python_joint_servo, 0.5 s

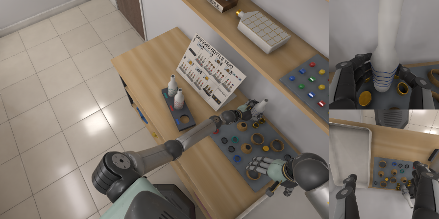R joints 144 31 -123 116 -69 39 79, 458 -161 385, 0 0 -100, 0 100 0, 126, tips 0 -75 145, 23 74 147, 0 74 147, -23 74 147. L joints 37 -7 -8 49 -13 -16 89, 854 21 111, 86 -38 -34, -40 -92 0, 51, tips 0 35 145, 23 -33 146, 0 -34 146, -23 -34 146. Torso joints 762. Base. Camera 142 42 1155, 29 32 -90, 70 -71 -3
right.servo_j([2.507, 0.538, -2.142, 2.023, -1.202, 0.685, 1.383])
right.gripper.move(0.126)
right.move_thumb(0.000, -0.075, 0.145)
right.move_index(0.023, 0.074, 0.147)
right.move_middle(0.000, 0.074, 0.147)
right.move_ring(-0.023, 0.074, 0.147)
left.servo_j([0.652, -0.115, -0.143, 0.854, -0.224, -0.285, 1.550])
left.gripper.move(0.051)
left.move_thumb(0.000, 0.035, 0.145)
left.move_index(0.023, -0.033, 0.146)
left.move_middle(0.000, -0.034, 0.146)
left.move_ring(-0.023, -0.034, 0.146)
torso.move(0.762)
base.move(0.000, 0.000, 0.000)

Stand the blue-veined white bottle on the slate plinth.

right.servo_j([2.508, 0.539, -2.142, 2.025, -1.202, 0.684, 1.384])
left.servo_j([0.587, -0.085, -0.156, 1.159, -0.249, -0.513, 1.622])
left.gripper.move(0.036)
left.move_thumb(0.000, 0.010, 0.138)
left.move_index(0.023, -0.020, 0.143)
left.move_middle(0.000, -0.021, 0.144)
left.move_ring(-0.023, -0.020, 0.143)
